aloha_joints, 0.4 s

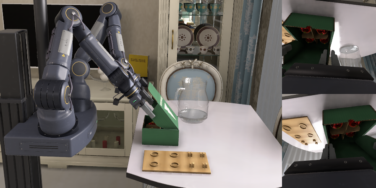R joints -87 61 -55 124 -45 -1 97, 432 6 889, 66 -2 -75, 3 100 0, 2. L joints 23 28 42 141 -122 46 115, 422 156 902, 66 -1 -75, 1 100 0, 14. Torso joints 486. Base. Camera 451 -1414 1413, -5 96 -29, 100 5 1
[0.405, 0.490, 0.734, 2.454, -2.123, 0.809, 2.015, 0.12, -1.514, 1.071, -0.952, 2.159, -0.783, -0.021, 1.685, 0.02, 0.486, 0.000, 0.000, 0.000]

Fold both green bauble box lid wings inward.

[0.508, 0.169, 0.703, 2.467, -1.861, 0.454, 1.533, 0.12, -1.510, 1.070, -0.949, 2.157, -0.783, -0.020, 1.685, 0.00, 0.486, 0.000, 0.000, 0.000]
